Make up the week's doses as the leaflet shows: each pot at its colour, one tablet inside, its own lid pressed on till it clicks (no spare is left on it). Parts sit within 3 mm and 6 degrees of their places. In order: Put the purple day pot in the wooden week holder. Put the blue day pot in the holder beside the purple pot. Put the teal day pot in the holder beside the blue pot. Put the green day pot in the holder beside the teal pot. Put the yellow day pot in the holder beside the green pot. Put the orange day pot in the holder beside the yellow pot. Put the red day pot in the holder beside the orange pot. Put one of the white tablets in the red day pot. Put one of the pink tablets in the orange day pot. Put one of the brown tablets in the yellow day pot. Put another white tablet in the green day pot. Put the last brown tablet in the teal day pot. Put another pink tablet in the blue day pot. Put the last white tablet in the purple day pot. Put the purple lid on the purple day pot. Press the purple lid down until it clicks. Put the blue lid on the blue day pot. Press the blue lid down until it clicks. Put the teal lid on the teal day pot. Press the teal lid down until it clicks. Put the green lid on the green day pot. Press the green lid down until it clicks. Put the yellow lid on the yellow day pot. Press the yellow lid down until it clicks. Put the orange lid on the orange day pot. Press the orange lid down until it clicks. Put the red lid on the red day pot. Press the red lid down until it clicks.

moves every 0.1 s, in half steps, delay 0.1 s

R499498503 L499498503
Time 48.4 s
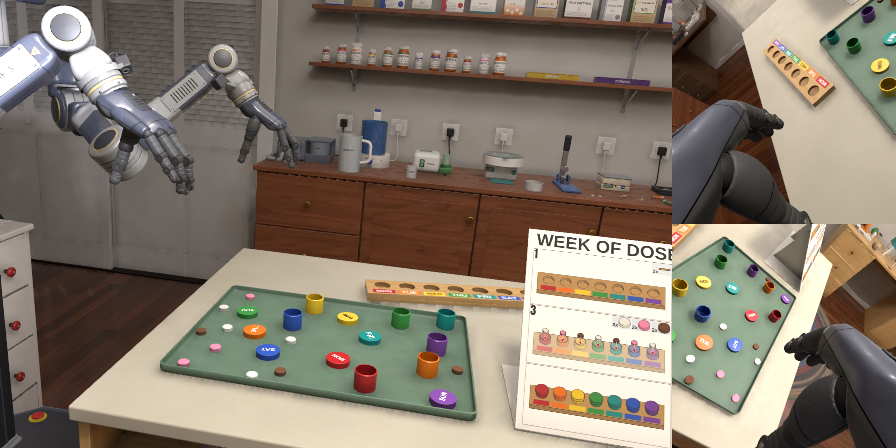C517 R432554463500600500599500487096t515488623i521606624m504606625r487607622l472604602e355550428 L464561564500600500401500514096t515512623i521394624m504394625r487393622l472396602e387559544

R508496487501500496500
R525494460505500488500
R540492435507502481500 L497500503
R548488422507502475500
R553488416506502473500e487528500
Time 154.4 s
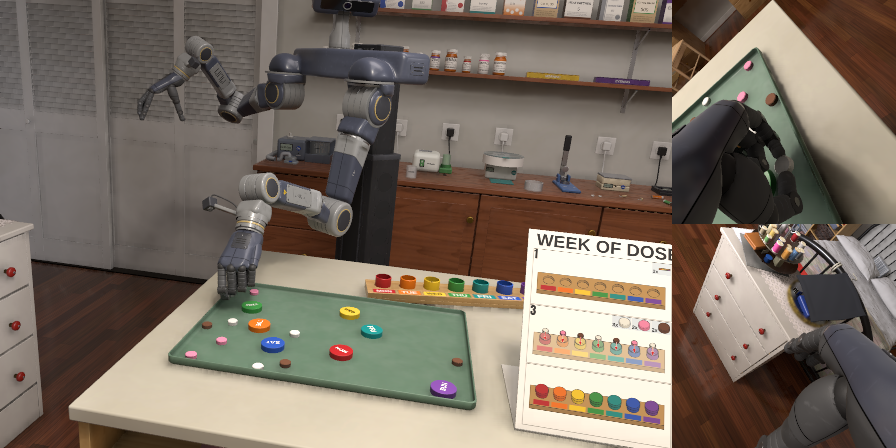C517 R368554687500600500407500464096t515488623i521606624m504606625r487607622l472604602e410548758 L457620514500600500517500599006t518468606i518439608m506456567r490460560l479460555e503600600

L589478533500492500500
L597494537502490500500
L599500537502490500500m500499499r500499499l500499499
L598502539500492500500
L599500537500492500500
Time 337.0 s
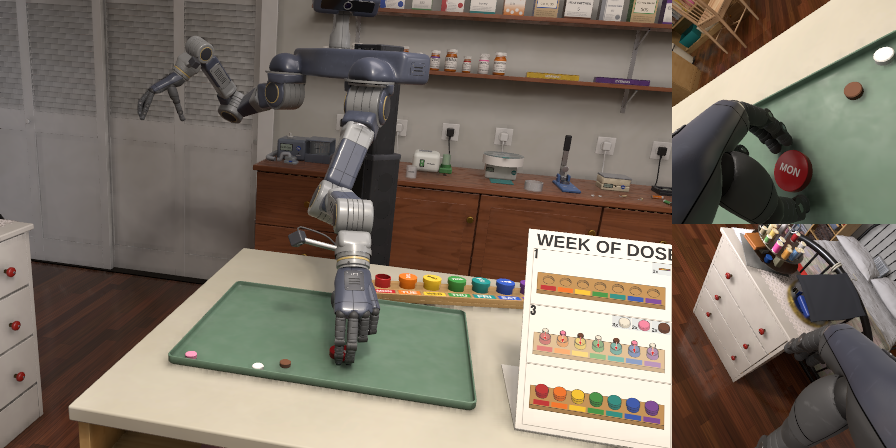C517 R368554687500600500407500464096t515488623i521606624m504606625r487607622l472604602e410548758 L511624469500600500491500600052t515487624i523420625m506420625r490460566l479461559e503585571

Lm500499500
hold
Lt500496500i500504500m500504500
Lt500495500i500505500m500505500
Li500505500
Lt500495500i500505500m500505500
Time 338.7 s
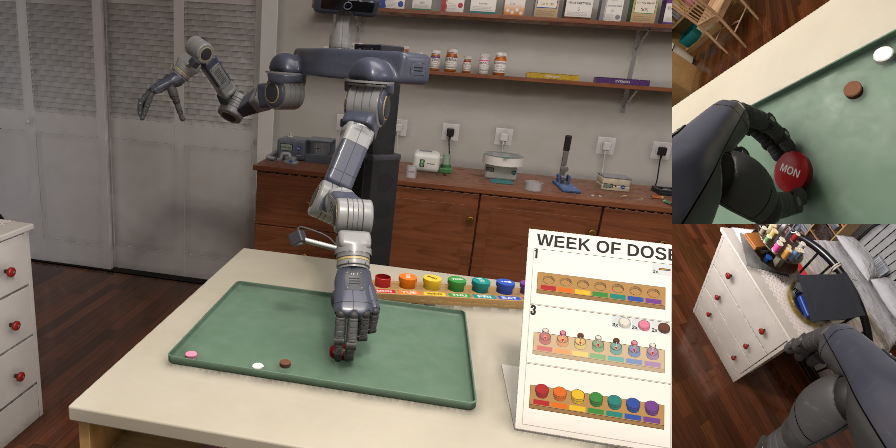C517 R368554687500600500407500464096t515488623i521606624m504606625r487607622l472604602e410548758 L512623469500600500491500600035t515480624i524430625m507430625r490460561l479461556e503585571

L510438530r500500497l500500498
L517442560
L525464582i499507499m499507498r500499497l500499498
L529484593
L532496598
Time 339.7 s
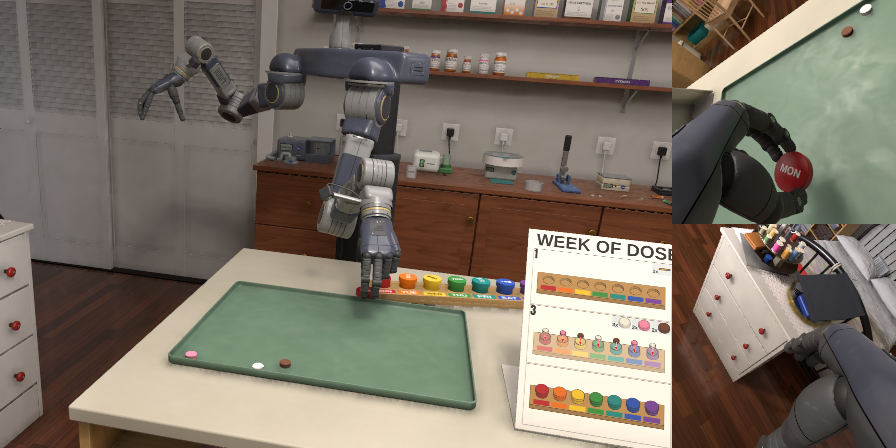C517 R368554687500600500407500464096t515488623i521606624m504606625r487607622l472604602e410548758 L525611512500600499491501600035t515480624i524431625m506431625r490458556l478458551e509602601

L532500600
L532500598
L531502595
L528502589
L523502570
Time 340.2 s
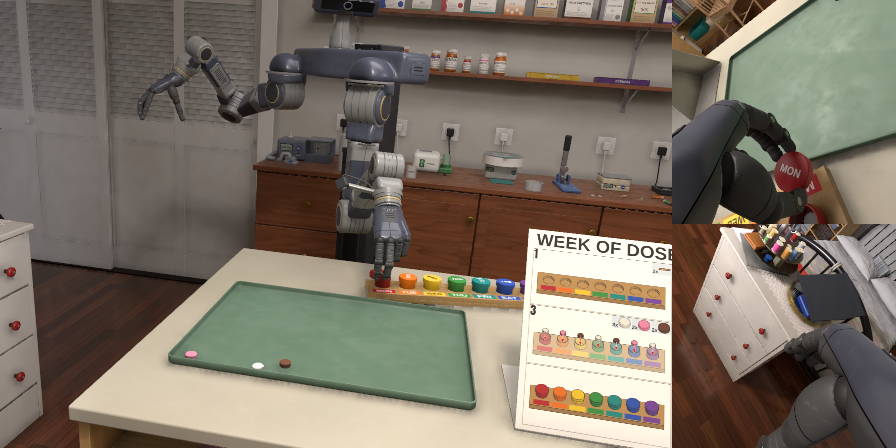C517 R368554687500600500407500464096t515488623i521606624m504606625r487607622l472604602e410548758 L532611538500600499491501600035t515480624i524431625m506431625r490458556l478458551e522605626

L517502548
L510500524
hold
hold
L502502500
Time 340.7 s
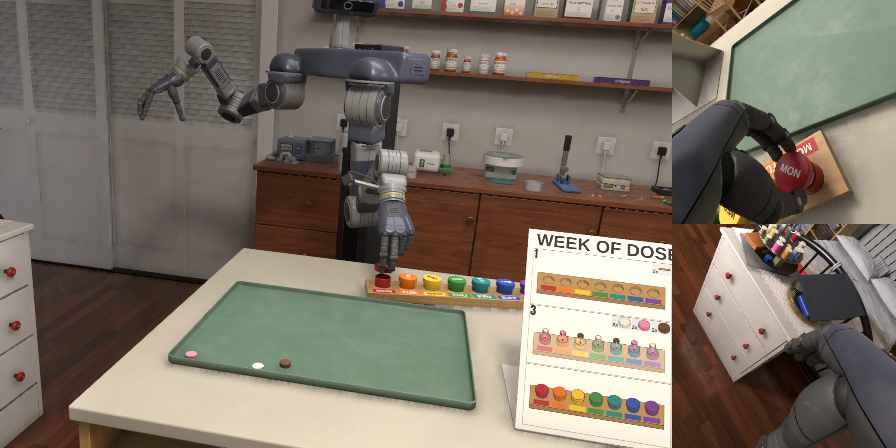C517 R368554687500600500407500464096t515488623i521606624m504606625r487607622l472604602e410548757 L534611545500600500491500600035t515480624i524431625m506431625r490458556l478458551e525604633

Lt500485497r500499500
hold
hold
Le492500499
hold
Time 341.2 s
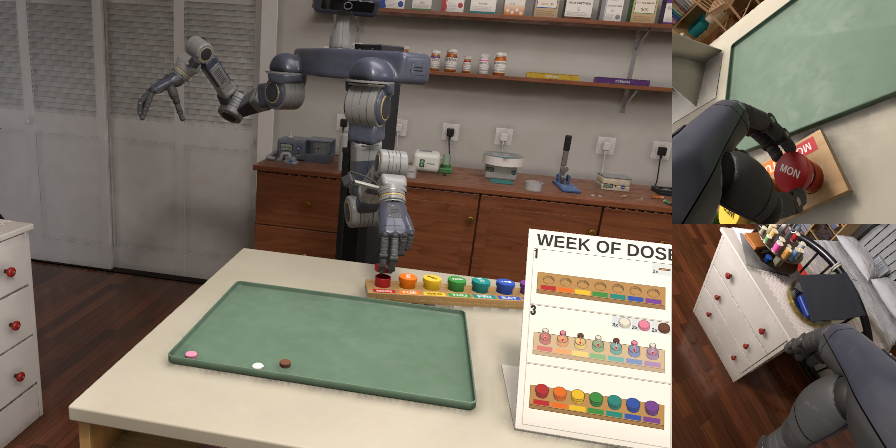C517 R368554687500600500407500464096t515488623i521606624m504606625r487607622l472604602e410548757 L534611545500600500491500600035t514480624i524431625m506431625r490457556l478458551e524604633

Le486502497
hold
Le487502495
L502500500498502500500
L506506503488500498500
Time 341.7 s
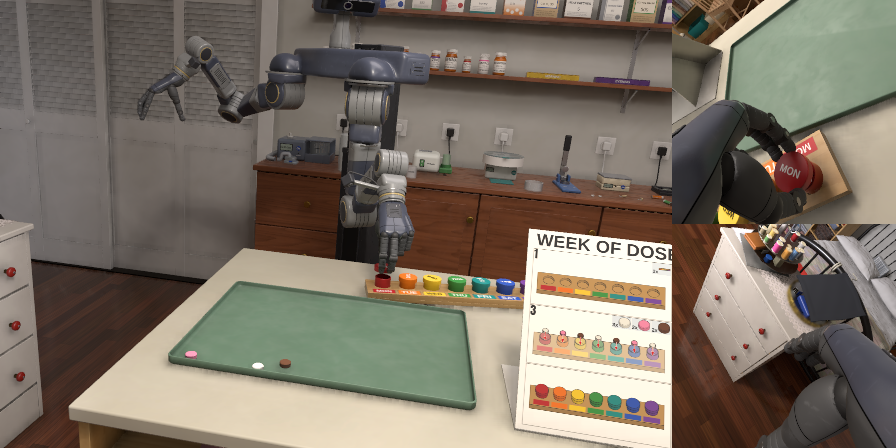C517 R368554687500600500407500464096t515488623i521606624m504606625r487607622l472604602e410548757 L534611545500600499491501600035t514480624i524431625m506431625r490457556l478458551e521604633

L503512507476500497500e504478586
L502512511470500498500e501466604
L502512511472500499500e494462595
L501510506482500499500
L502510500
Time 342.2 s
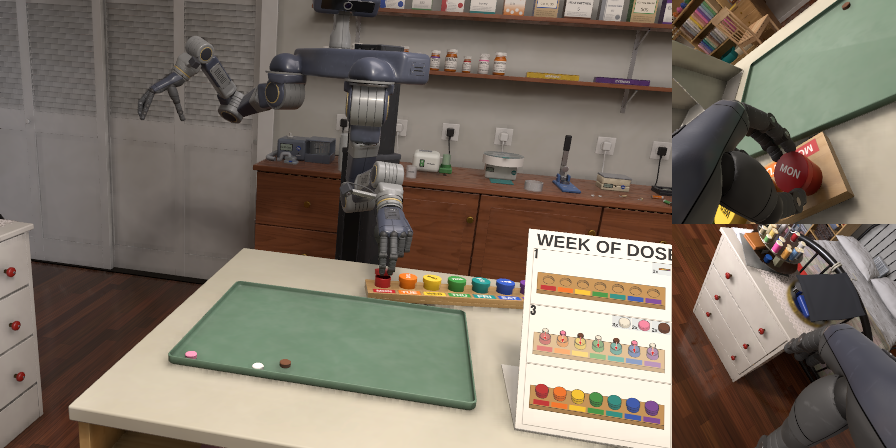C517 R368554687500600500407500464096t515488623i521606624m504606625r487607622l472604602e410548757 L535614546502598478492522597035t514480624i524431625m506431625r490457556l478458551e521596654

L503506494
L503504493
L503504493512500502500
L503504493522500502500
L503504493528500503500
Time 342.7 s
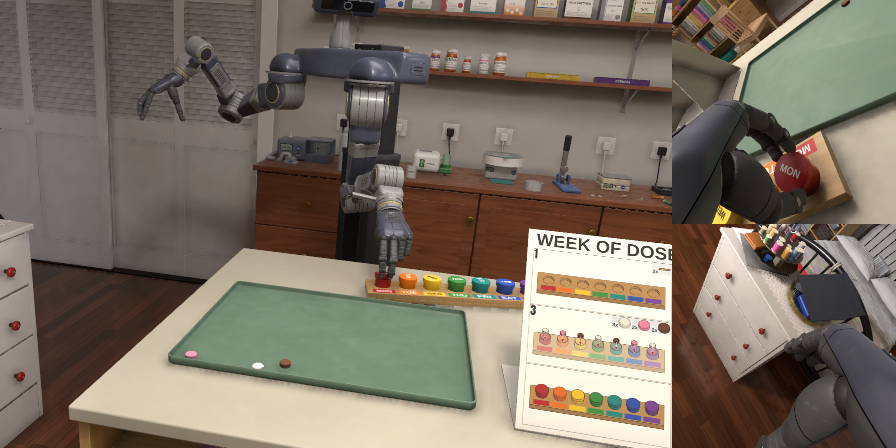C517 R368554687500600500407500464096t515488623i521606624m504606625r487607622l472604602e410548757 L535615545501599485492515599035t514480624i524431625m506431625r490457556l478458551e521600647

L503506494530500504500
L503504496520500502500
hold
Lt502485497m501507498
hold
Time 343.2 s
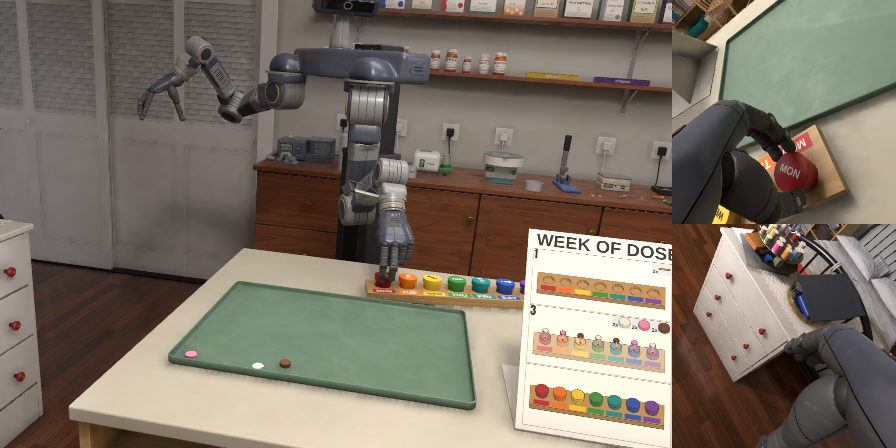C517 R368554687500600500407500464096t515488623i521606624m504606625r487607622l472604602e410548757 L535616544500600500491500600035t514480624i524431625m506431625r490457556l478458551e521603636

hold
hold
L500502498
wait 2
L502502500
hold
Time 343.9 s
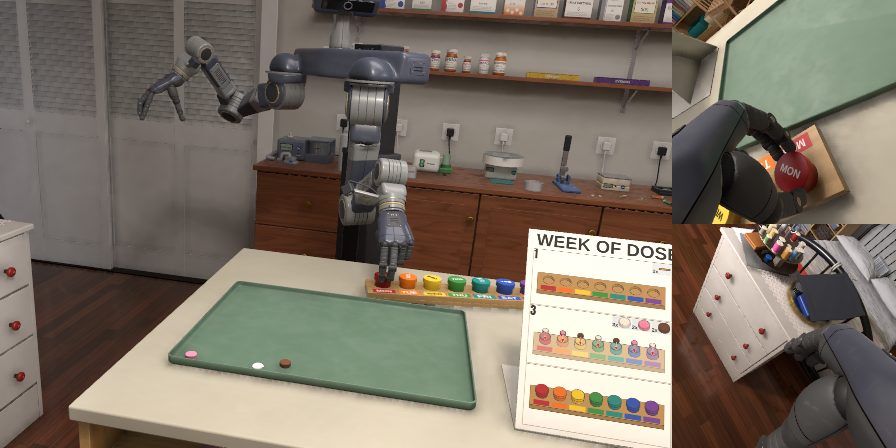C517 R368554687500600500407500464096t515488623i521606624m504606625r487607622l472604602e410548757 L535616544500600500491500600036t514481624i524430625m507430625r490457556l478458551e521603636

hold
Lt501492499i499504499m500503499
Lt500501500i500501500m500501500
Lt500501500i500499500m500499500
Lt500502500i500497500m500497500
Lt500503500i500496500m500496500
Lt500506500i500492500m500492500r500501502l500501501
Lt501503500r500500504l501503503
Lm499496500r500501504l500501504
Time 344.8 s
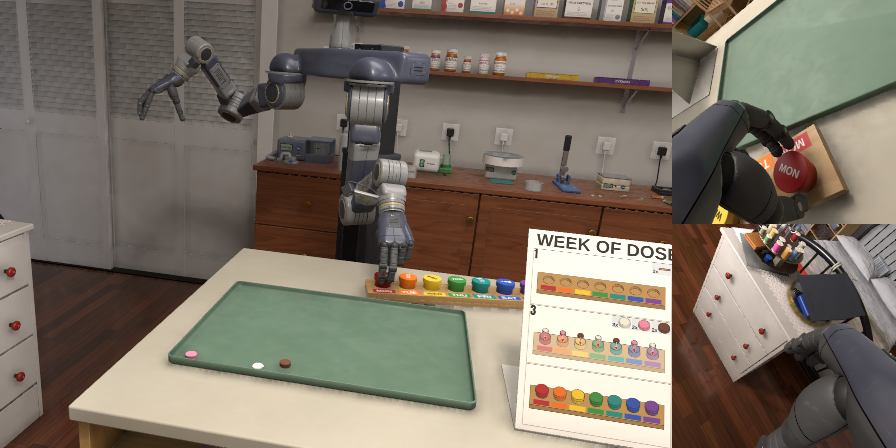C517 R368554687500600500407500464096t515488623i521606624m504606625r487607622l472604602e410548757 L535617544500600500491500600050t514487624i524422625m507422625r490458558l478459552e521603636

Lr500503504l501502504
Lt500499500r500502504l501501505
L502496500r500501505
L502492500r500499503
L501486504r500500502l500500501
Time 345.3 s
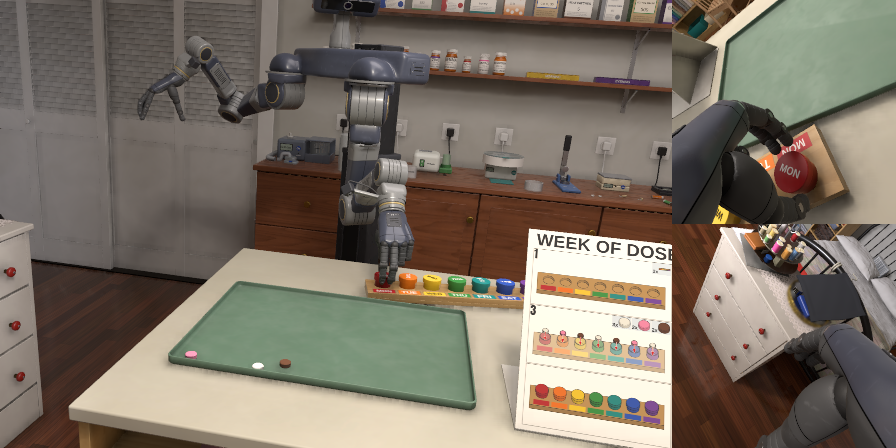C517 R368554687500600500407500464096t515488623i521606624m504606625r487607622l472604602e410548757 L535616544500600500491500600050t515486624i524421625m506421625r490460565l479461558e521603636

L502484513l500500501
L499488528
L498496544
L496506542
L500518522
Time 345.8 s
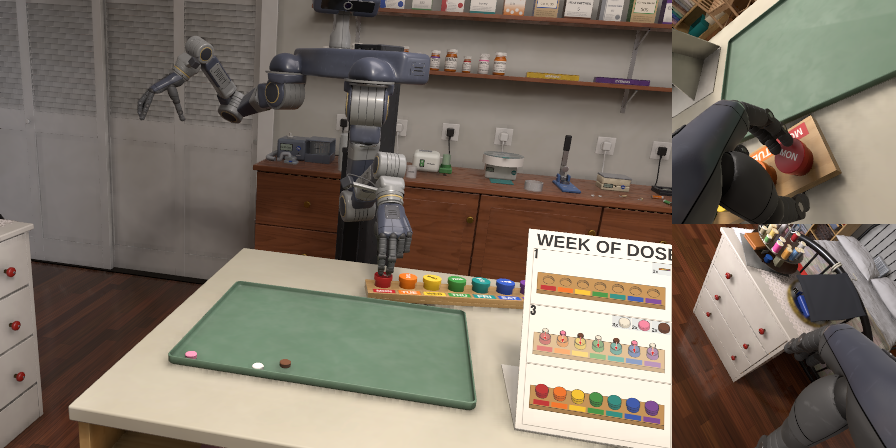C517 R368554687500600500407500464096t515488623i521606624m504606625r487607622l472604602e410548757 L534614552500600499491501600050t515486624i524421625m506421625r490460566l479461559e521601644

L501526506
L502538502
L501544504m500499501
L503546505i500499501
L503540505m501498502
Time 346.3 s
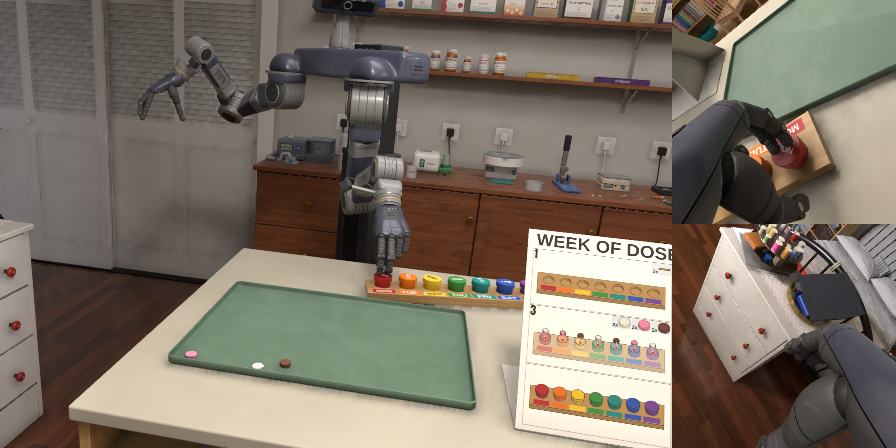C517 R368554688500600499407500464096t515488623i521606624m504606625r487607622l472604602e410548757 L534615552501600493491507599049t515486624i524422624m506422624r490460566l479461559e522598650

L503526505
L502512502
L502498500m501499502
L503492482
L507496451
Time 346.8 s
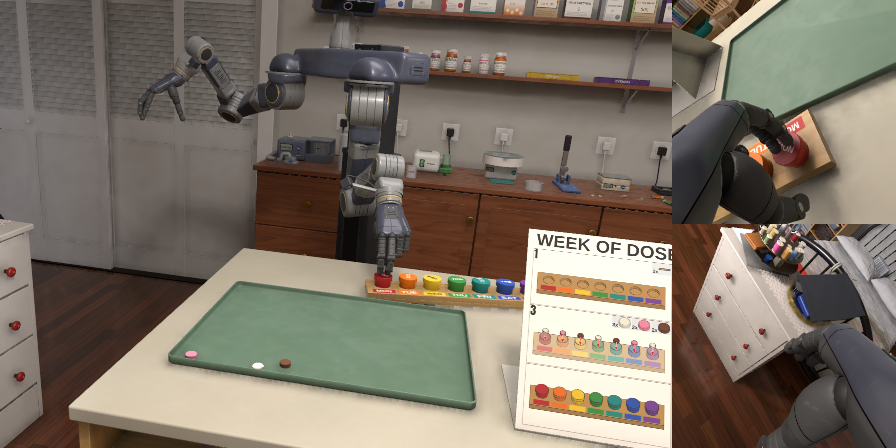C517 R368554687500600500407500464096t515488623i521606624m504606625r487607622l472604602e410548757 L534614551500600498491502600051t515486624i524420626m507420626r490460566l479461559e522601644

L508502447
L505510472m499501499
L503514494
L502514502
L502510502
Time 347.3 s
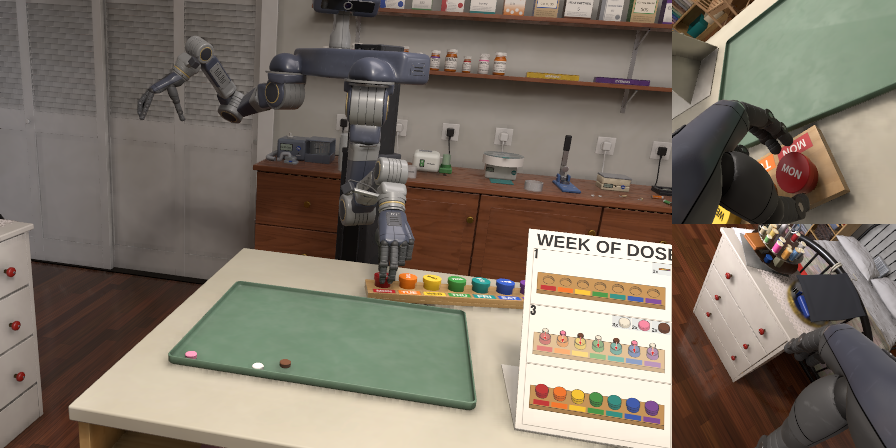C517 R368554687500600500407500464096t515488623i521606624m504606625r487607622l472604602e410548757 L535616544500600500491500600050t515486624i524420626m506421625r490460566l479461559e521603636

L502506500
hold
hold
hold
Lt500495500i500505500m500505500
hold
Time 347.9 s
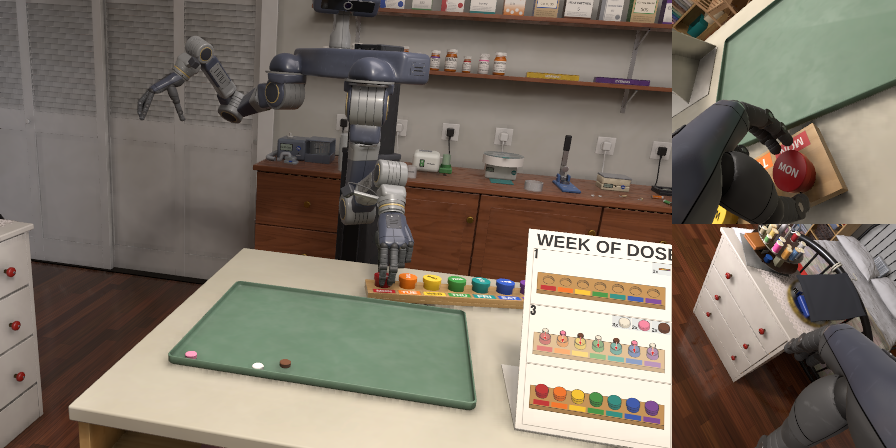C517 R368554687500600500407500464096t515488623i521606624m504606625r487607622l472604602e410548757 L535617544500600500491500600050t515486624i524421626m506421625r490460566l479461559e521603637

Lt500495500i500506500m500505500
Lt500496500i500506500m500505500
Lt500496500i500506500m500505500
Lt500501500i500506500m500505500
Lt500497499i500503499m500501499
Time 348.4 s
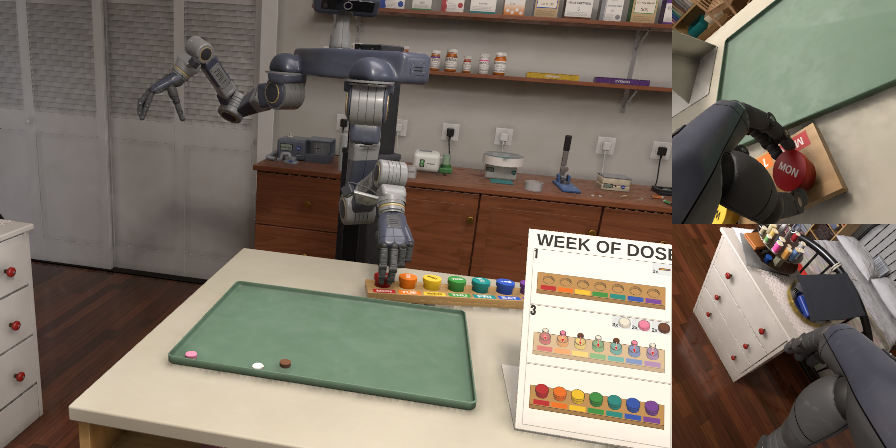C517 R368554687500600500407500464096t515488623i521606624m504606625r487607622l472604602e410548757 L535617545500600500491500600037t515481625i524429626m506429626r490460566l479461559e521603637

Lt501492499i499503499m500501499r500500499l500500499
Lt501486498i499504499m500502499r500500497l501500497
Lt501487498i499505499m500504499
L502496500t501487498i499507499m500506499r500500497l501499497
L502492500t501488498r500500497l501499497
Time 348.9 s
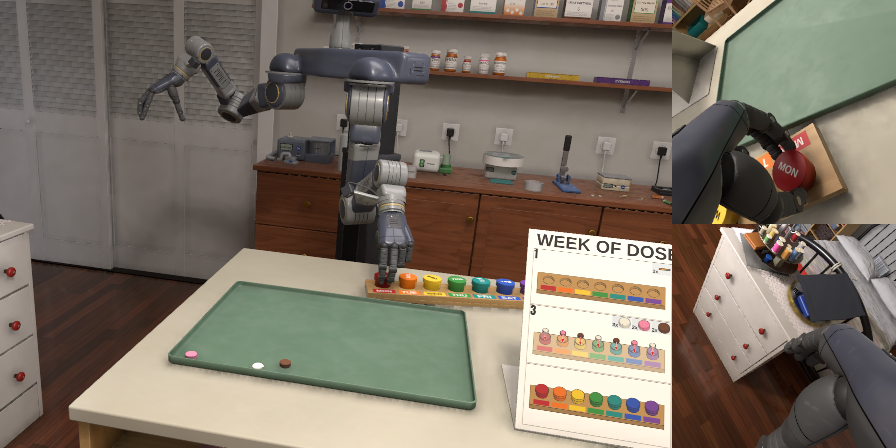C517 R368554687500600500407500464096t515488623i521606624m504606625r487607622l472604602e410548757 L535617545500600500491500600035t515480624i524429626m506429625r490460563l479461557e521603637

L502486500i499508498
L502482500r500500497l500500498
L502484500
L502490500i499507499r500499497l500500498
L502494500
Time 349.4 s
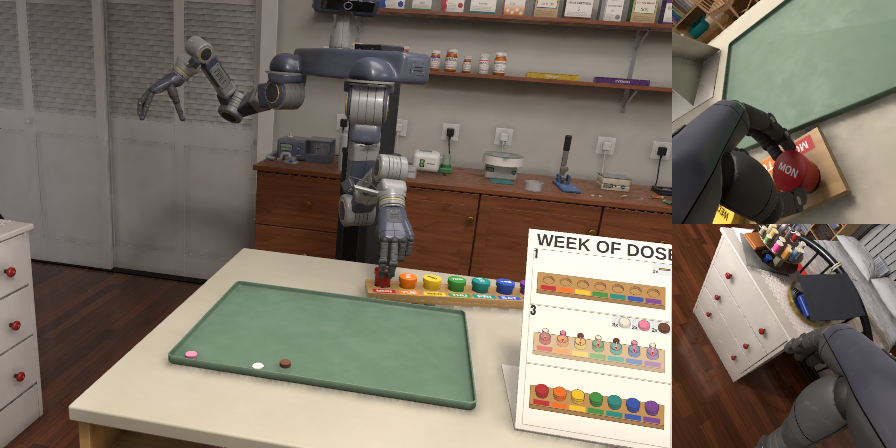C517 R368554687500600500407500464096t515488623i521606624m504606625r487607622l472604602e410548757 L534613545500600500491500600035t515480624i524430625m506430625r490460559l479460553e521604634

hold
Lr500499499l500499499
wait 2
L504502501i499507498r499499499l500499499
L504506501
L502510500
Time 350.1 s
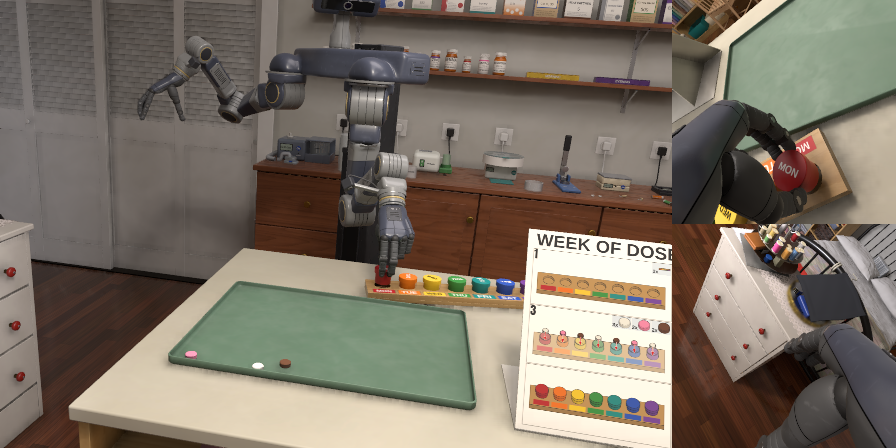C517 R368554687500600500407500464096t515488623i521606624m504606625r487607622l472604602e410548757 L535613545500600500491500600035t515480624i524430626m506430625r490458556l478459551e521604634

L502514500
L502518500
L502518502
L500512502
hold
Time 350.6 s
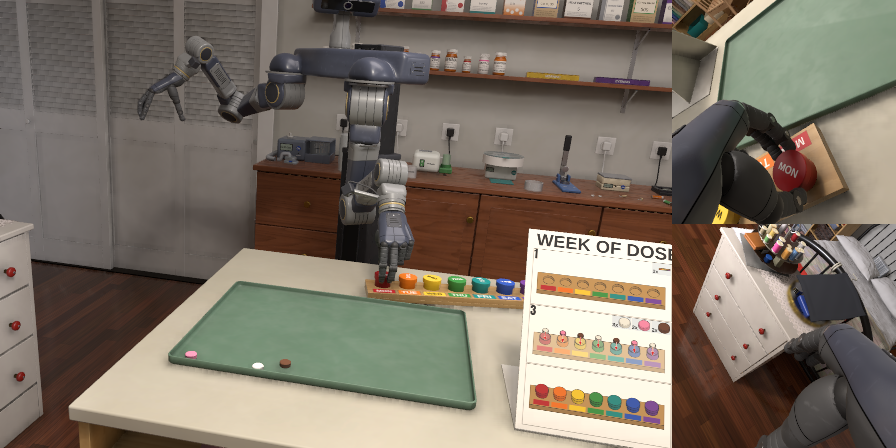C517 R368554687500600500407500464096t515488623i521606624m504606625r487607622l472604602e410548757 L535617545500600500491500600035t515480624i524430625m506430625r490458556l478458551e521603637

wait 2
Lt501494499i500503499m500503499
Lt501500500i500500501m500501500
Lt500501500i500499500m500498500
Lt500502500i500497500m500497500
Lt500503500i500496500m500496500
Lt500507500i500491500m500492500r500501502l500501501
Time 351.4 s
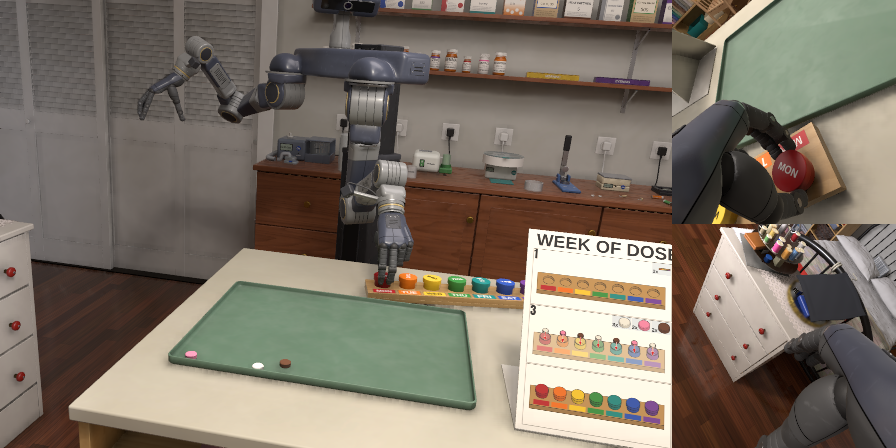C517 R368554687500600500407500464096t515488623i521606624m504606625r487607622l472604602e410548757 L534617545500600500491500600040t515482624i524427626m506427625r490458556l478458551e522603638

Lt500508500i500490500m500490500r501503503l501502505
Lt500505500r500501506l500501504
Lr500500504l501502504
Lr500500503l501501504
Lr500500502l501500504
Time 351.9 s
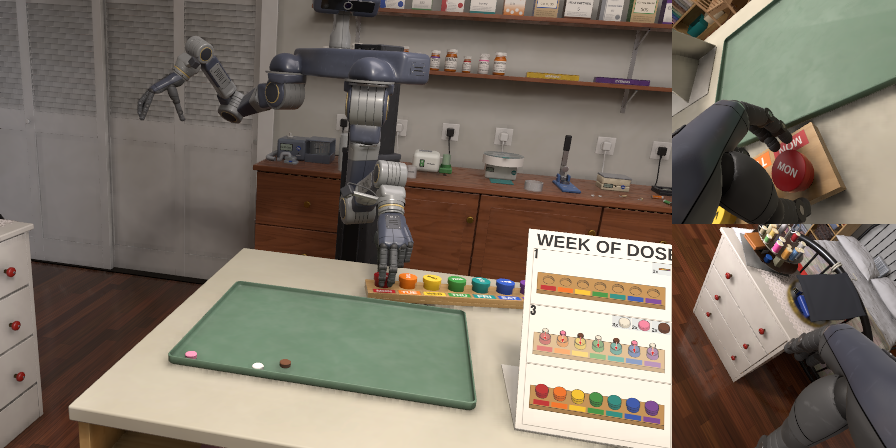C517 R368554687500600500407500464096t515488623i521606624m504606625r487607622l472604602e410548757 L534618545500600500491500600058t515490624i524417626m506417625r490460562l478461556e522603638

Lr500500502e508500500
Lr500500502e516500501
Lr500500502l500500501e522498504
Lr500500502e524496504
Le524496504
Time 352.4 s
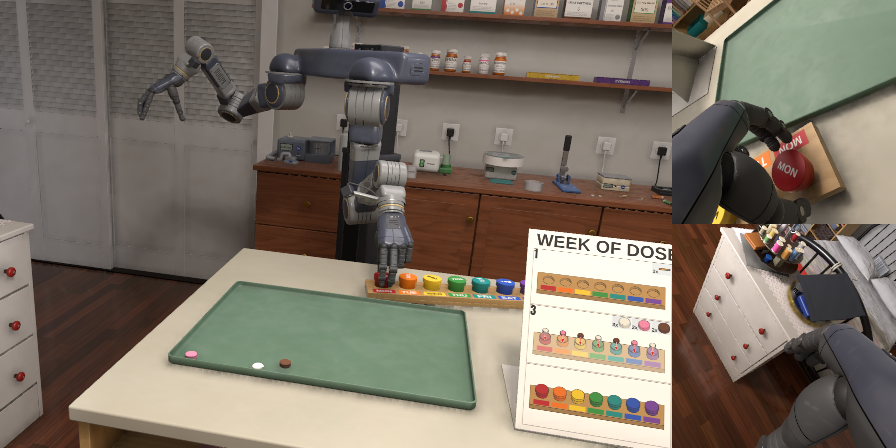C517 R368554687500600500407500464096t515488623i521606624m504606625r487607622l472604602e410548757 L534617545500600500491500600058t515490624i524417626m506417625r490460565l479461559e526603638

Le526496503
Le530496504
Le534494504
Le536492505
Le540490506
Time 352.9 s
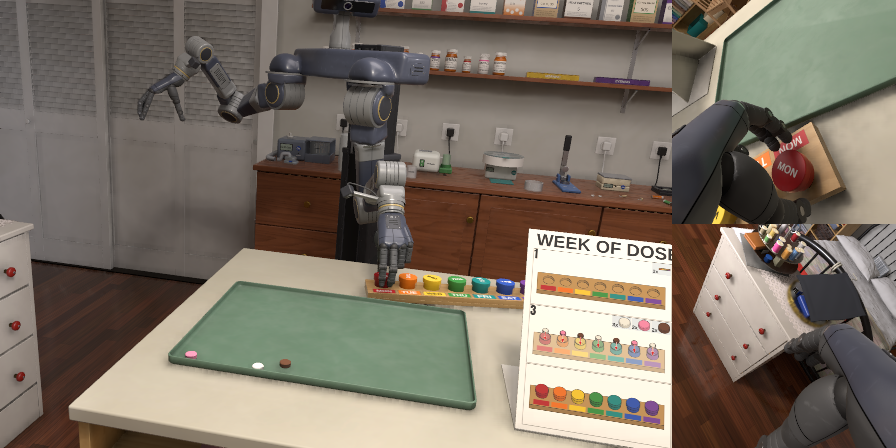C517 R368554687500600500407500464096t515488623i521606624m504606625r487607622l472604602e410548757 L534618545500600500491500600058t515490624i524417626m506417625r490460566l479461560e534601640

Le546486505
Le552484504
Le558480503
Le563476502
L502492498e558476497
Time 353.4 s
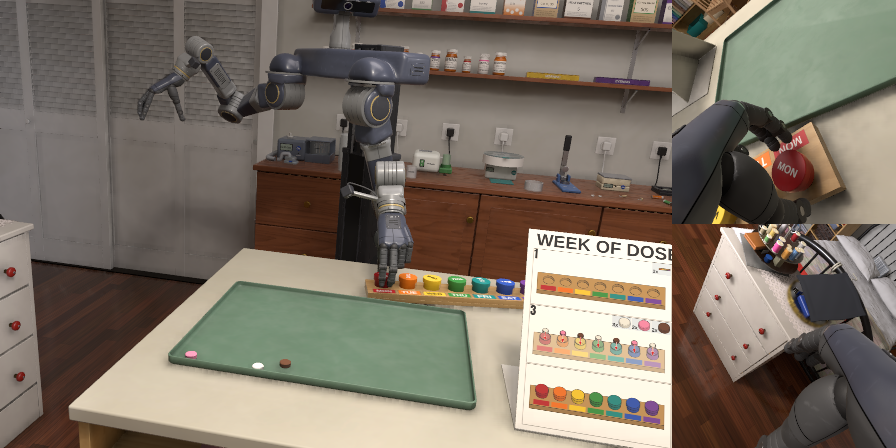C517 R368554687500600500407500464096t515488623i521606624m504606625r487607622l472604602e410548757 L535617545500600500491500600058t515490624i524417626m506417625r490460566l479461560e549597641

L502466498e528494479
L506438501500502500500e513506462
L514420503500512500500e534496451
L530414502502520500500e558478450
L557424503502524500500e567464470
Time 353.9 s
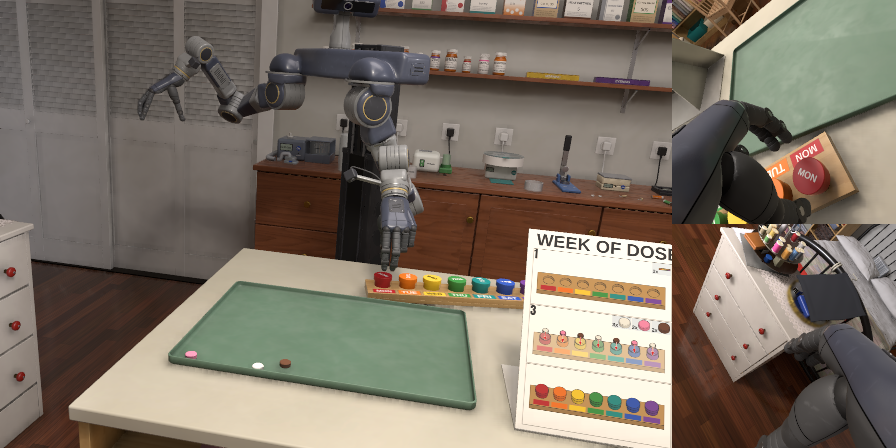C517 R368554687500600500407500464096t515488623i521606624m504606625r487607622l472604602e410548757 L536603545500600500497500600058t515490624i524417626m506417625r490460566l479461560e559594631

L581440503500526500500e564458496
L595458504500528502500
L601468505500526502500
L602472507500526500500
L600474507500526500500
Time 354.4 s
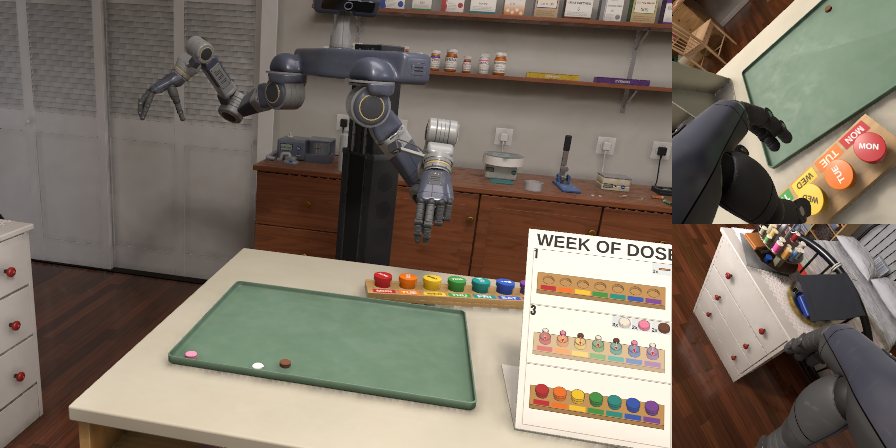C517 R368554687500600500407500464096t515488623i521606624m504606625r487607622l472604602e410548757 L559590546500600500522500598058t515490624i524417626m506417625r490460566l479461560e574582633

L601474505500526502500
L601474505500526500500e536460493
L599476505500526500500
L593478503500526500500
L580480505500522500500
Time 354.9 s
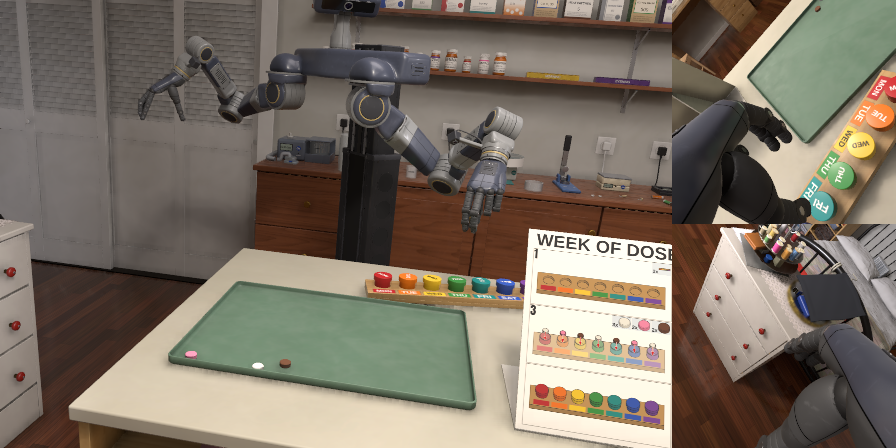C517 R368554687500600500407500464096t515488623i521606624m504606625r487607622l472604602e410548757 L587583547499600500545500589058t515490624i524417626m506417625r490460566l479461560e585569631

L558484503498516500500
L530492502
hold
hold
hold
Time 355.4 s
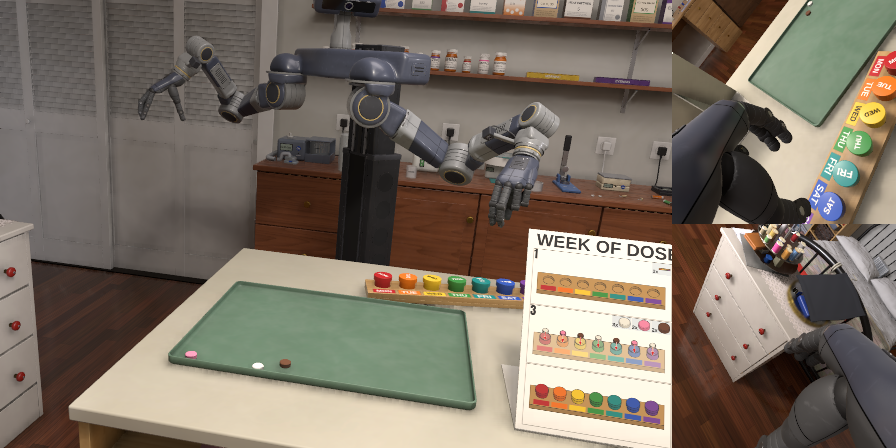C517 R368554687500600500407500464096t515488623i521606624m504606625r487607622l472604602e410548757 L597580548499600499554501584058t515490624i524417626m506417625r490460566l479461560e587565629

hold
hold
L500500502
hold
hold
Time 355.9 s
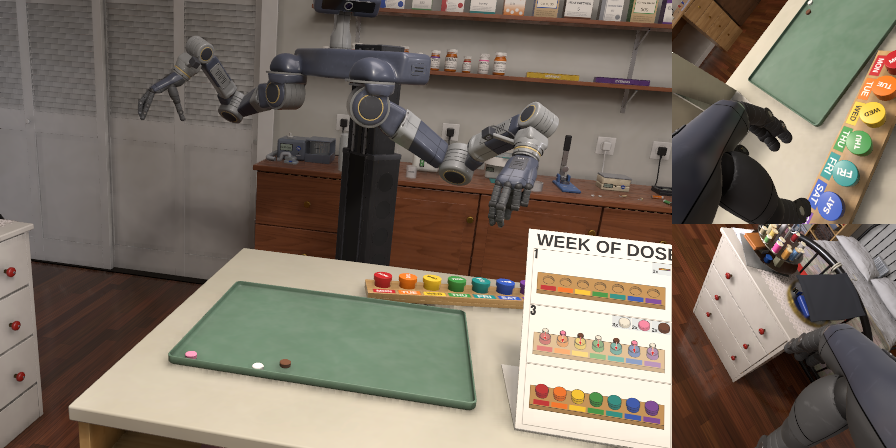C517 R368554687500600500407500464096t515488623i521606624m504606625r487607622l472604602e410548757 L597580548500600500554501584058t515490624i524417626m506417625r490460566l479461560e587565629

hold
hold
hold
hold
hold
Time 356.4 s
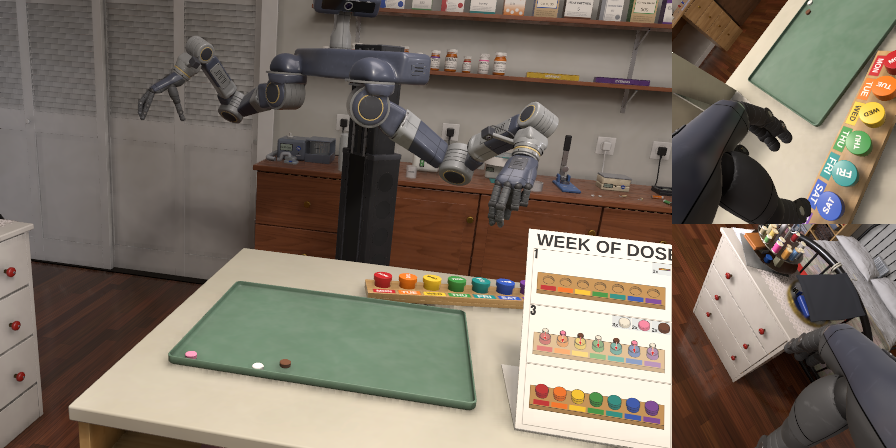C517 R368554687500600500407500464096t515488623i521606624m504606625r487607622l472604602e410548757 L597580548500600500554501584058t515490624i524417626m506417625r490460566l479461560e587565629

done
